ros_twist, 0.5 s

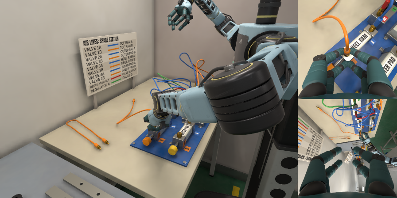R 397 -229 462, 32 56 -77, -87 50 0, 26, tips 19 -21 131, 19 21 131, -19 21 131, -19 -21 131. L 413 132 85, 29 -56 -78, -87 -50 4, 7, tips 19 11 130, 19 -13 130, -19 -4 130, -19 5 130. Base. Camera 256 772 495, 25 -88 -40, -96 -27 -2

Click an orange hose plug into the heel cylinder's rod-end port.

right_twist: {linear: {x: 0.000, y: 0.000, z: 0.000}, angular: {x: 0.00, y: 0.00, z: 0.00}}
right_gripper: {position: 0.026}
right_thumb: {thumb_x: 0.000, thumb_y: 0.000, thumb_z: 0.000}
right_index: {index_x: 0.000, index_y: 0.000, index_z: 0.000}
right_middle: {middle_x: 0.000, middle_y: 0.000, middle_z: 0.000}
right_ring: {ring_x: 0.000, ring_y: 0.000, ring_z: 0.000}
left_twist: {linear: {x: 0.000, y: 0.000, z: 0.000}, angular: {x: 0.00, y: 0.00, z: 0.00}}
left_gripper: {position: 0.026}
left_thumb: {thumb_x: -0.001, thumb_y: 0.086, thumb_z: 0.042}
left_index: {index_x: 0.000, index_y: -0.110, index_z: 0.069}
left_middle: {middle_x: 0.000, middle_y: -0.115, middle_z: 0.081}
left_ring: {ring_x: 0.000, ring_y: 0.108, ring_z: 0.075}
cmd_vel: {linear: {x: 0.000, y: 0.000}, angular: {z: 0.000}}
